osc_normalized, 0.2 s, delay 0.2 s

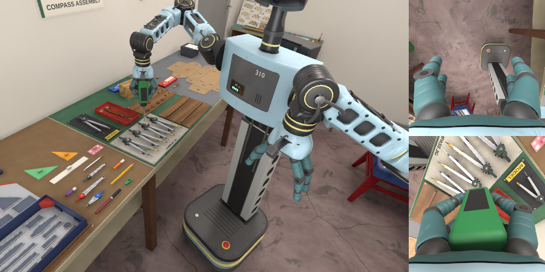R 294 -397 189, 1 0 -100, 85 -53 0, 36, tips 19 -24 130, 19 27 131, -19 11 128, -19 -18 129. L 368 289 333, 1 0 -100, 0 -100 0, 112, tips 19 66 131, 19 -66 131, -19 -66 131, -19 66 131. Base. Camera 786 421 731, -59 -52 -62, -72 68 11

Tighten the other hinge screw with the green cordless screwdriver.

[0.002, -0.001, 0.000, -0.002, -0.005, -0.008, 0.63, 0.000, 0.000, 0.000, 0.000, 0.000, 0.000, 0.000, 0.000, 0.000, 0.000, 0.000, 0.000, 0.000, 0.000, 0.000, 0.000, 0.000, 0.000, -1.00, 0.000, 0.000, 0.000, 0.000, 0.000, 0.000, 0.000, 0.000, 0.000, 0.000, 0.000, 0.000, 0.000, 0.000, 0.000]
